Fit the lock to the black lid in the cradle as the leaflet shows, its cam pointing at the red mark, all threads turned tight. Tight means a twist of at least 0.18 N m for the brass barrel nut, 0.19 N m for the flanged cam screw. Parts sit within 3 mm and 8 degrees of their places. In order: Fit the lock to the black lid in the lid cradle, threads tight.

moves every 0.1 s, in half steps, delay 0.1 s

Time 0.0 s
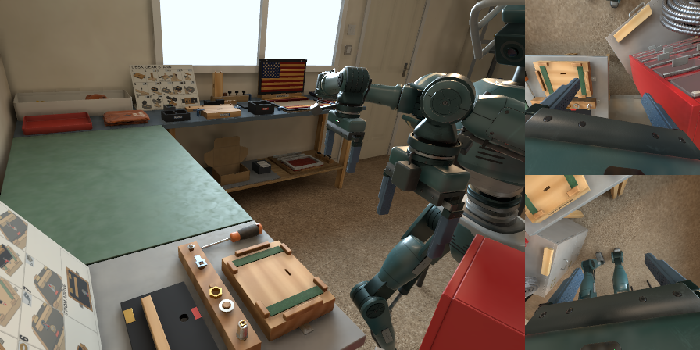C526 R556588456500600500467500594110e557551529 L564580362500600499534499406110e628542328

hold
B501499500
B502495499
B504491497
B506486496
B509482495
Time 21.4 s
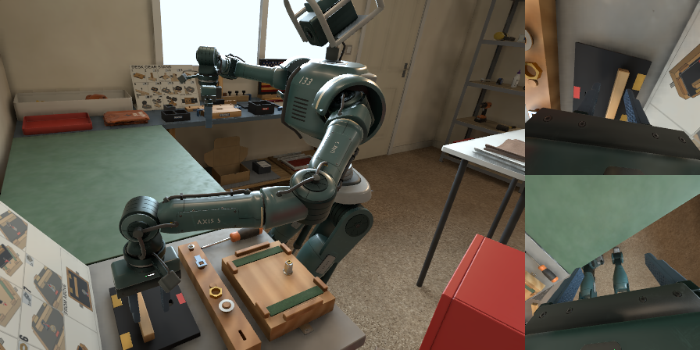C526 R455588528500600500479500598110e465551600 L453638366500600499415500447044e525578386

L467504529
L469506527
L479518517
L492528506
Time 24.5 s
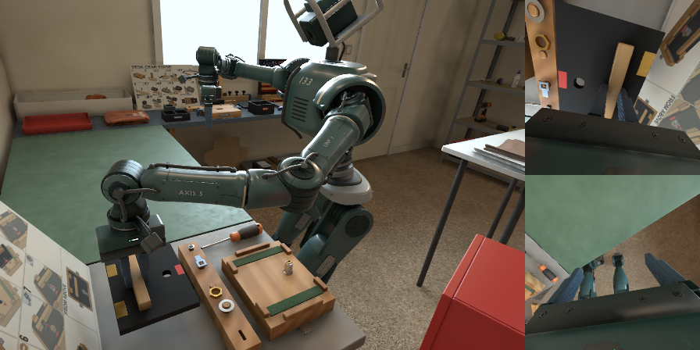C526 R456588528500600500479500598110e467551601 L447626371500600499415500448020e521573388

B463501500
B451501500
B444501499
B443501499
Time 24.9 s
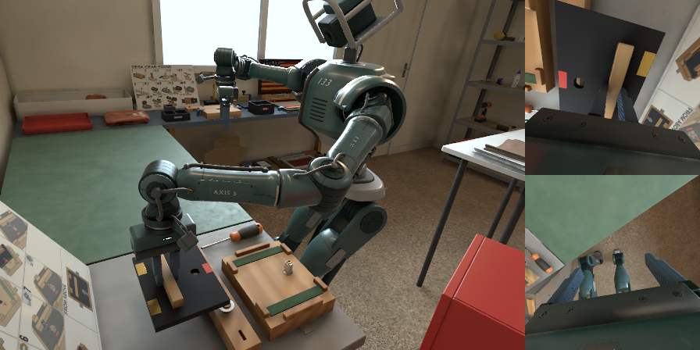C526 R476588531500600500479500598110e486551604 L467625375500600499415499448020e540573391

B448501500
B457501500
B470501500
B485501500
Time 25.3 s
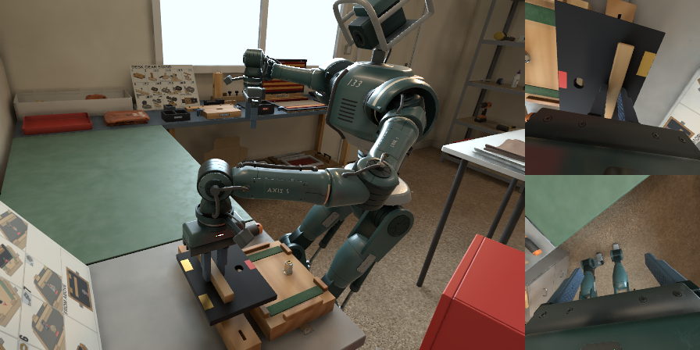C526 R495588535500600500479500598110e505551608 L486625379500600499415499448020e559573395

hold
hold
hold
L502496502
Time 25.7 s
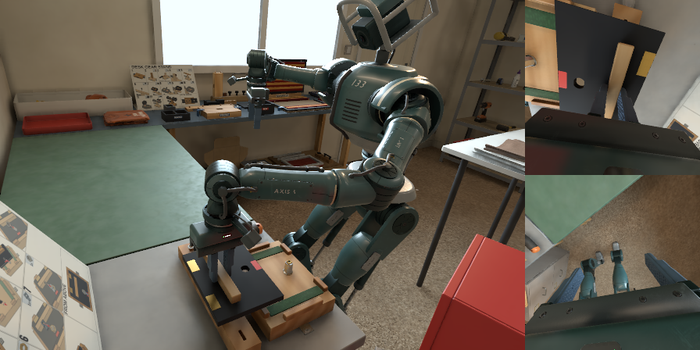C526 R495588535500600500479500598110e506551608 L486625379500600499415500448020e559573395

hold
hold
L518498511
L537498521
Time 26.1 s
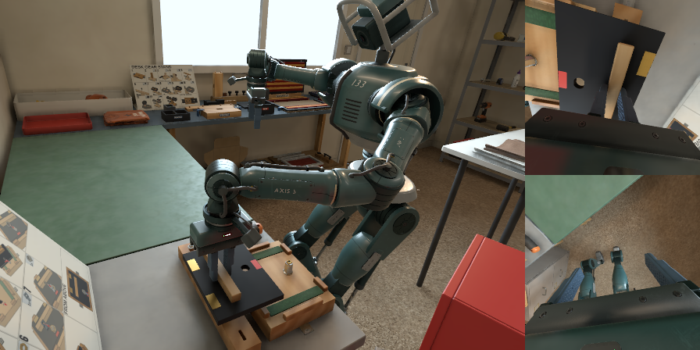C526 R496588535500600500479500598110e506551608 L488625380500600499415499448020e561574394

L563498534
L583500547
L588500551502498498500
L583500549
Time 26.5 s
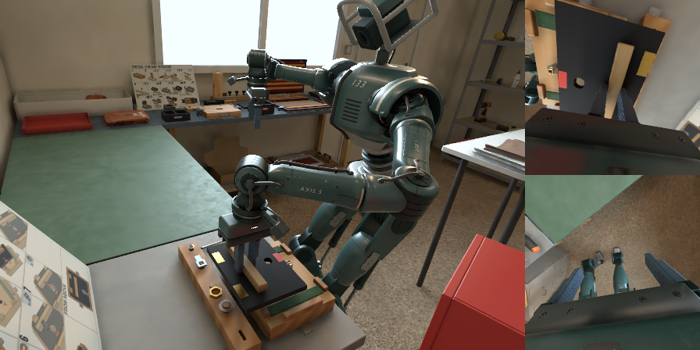C526 R496588535500600500479500598110e506551608 L503625389500600498415499448020e578574387

L559506536
L533514519
L514512508
hold
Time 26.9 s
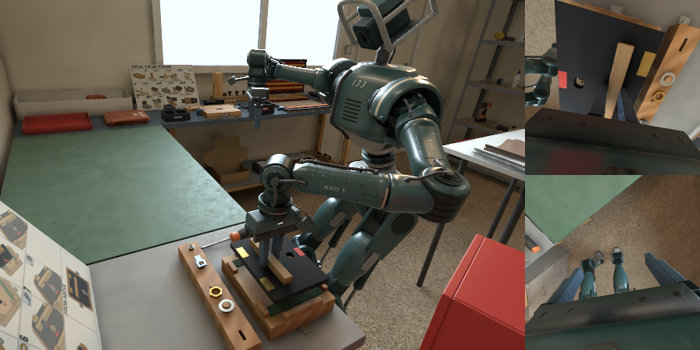C526 R496588535500600500479500598110e506551608 L512627394500600499415500447020e586572385

hold
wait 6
L498498500
L496498500
hold
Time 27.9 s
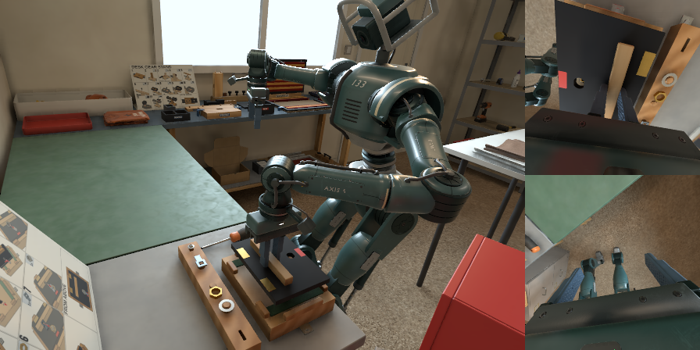C526 R496588535500600500479500598110e506551608 L512627394500600499415500447020e586572385

L500500500
hold
hold
L500500498
L500502498498498500500
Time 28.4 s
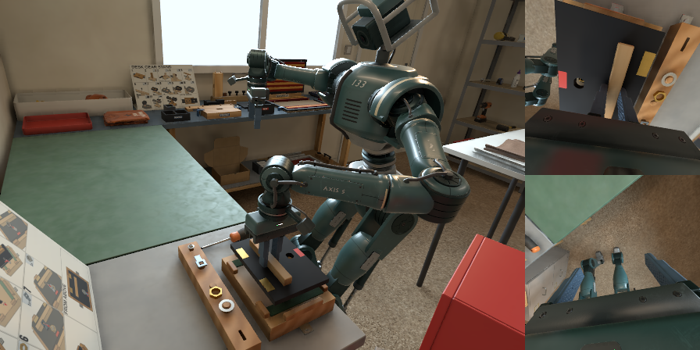C526 R496588535500600500479500598110e506551608 L512627394500600499415500447020e586572385

L500506498
L500510500500500500500
L500512500
L500512500
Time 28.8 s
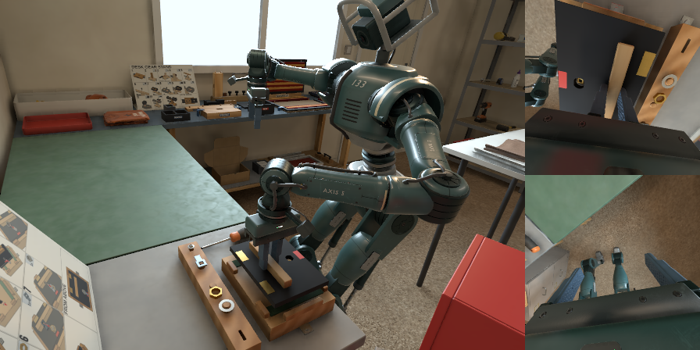C526 R496588535500600500479500598110e506551608 L512630394500600498415499447020e586573385

L500508500
hold
hold
hold
L500508500
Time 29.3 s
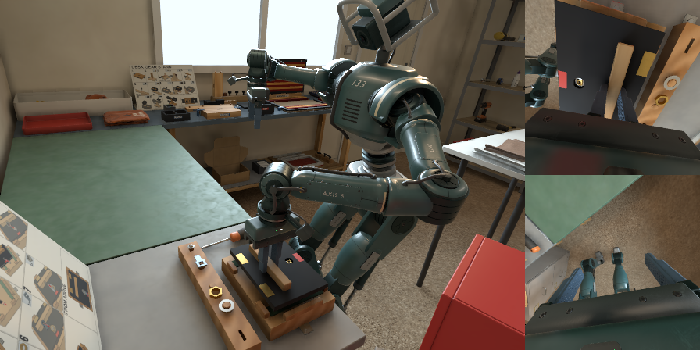C526 R496588535500600500479500598110e506551608 L512631394500600498415499447020e585573385

L500516500
L500520500
L500518500
L500514502
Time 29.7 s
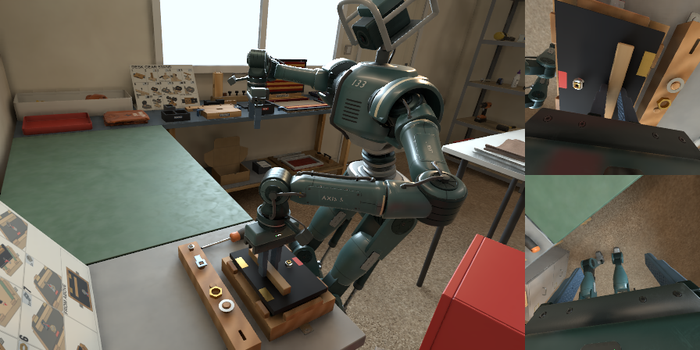C526 R496588535500600500479500598110e506551608 L512635394500600498415499447020e585575386

L500508500
L500508500
hold
hold
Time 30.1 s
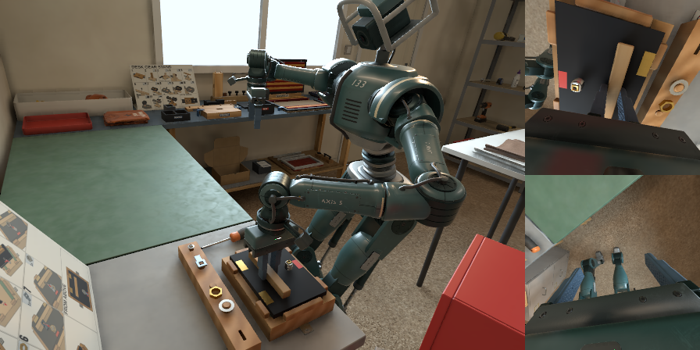C526 R496588535500600500479500598110e506551608 L512636394500600499415500447020e585575386

L500500500500500500525
hold
hold
hold
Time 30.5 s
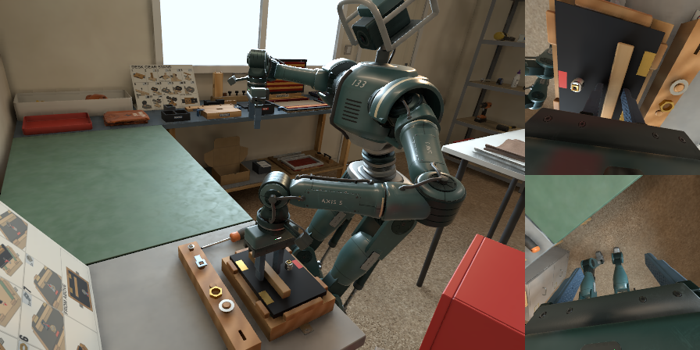C526 R496588535500600500479500598110e506551608 L512636394501600499415500447043e585575386

hold
hold
L500492500
L500476500
L496462498500496500500
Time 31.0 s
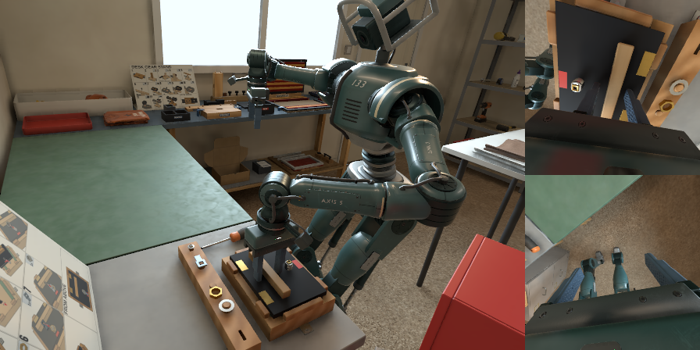C526 R496588535500600500479500598110e506551608 L512635394500600499415500447045e585574386

L492456492500490500500
L481464479500478500500
L467482467500464500500
L453496455500448500500e458504511
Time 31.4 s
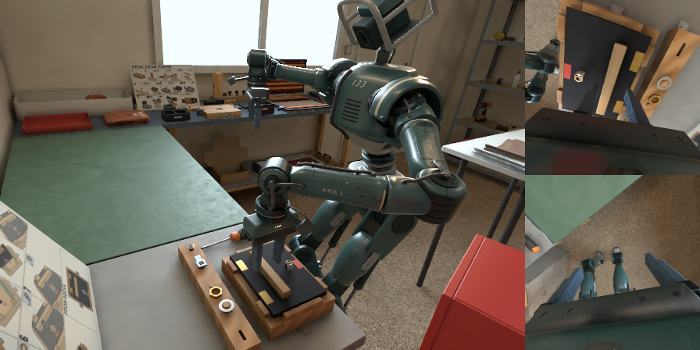C526 R496588535500600500479500598110e506551608 L509627391500600499422499437045e582574386

L442500442500434500500
L440500438498428500500
L444500444498434502500
L453506455498446502500
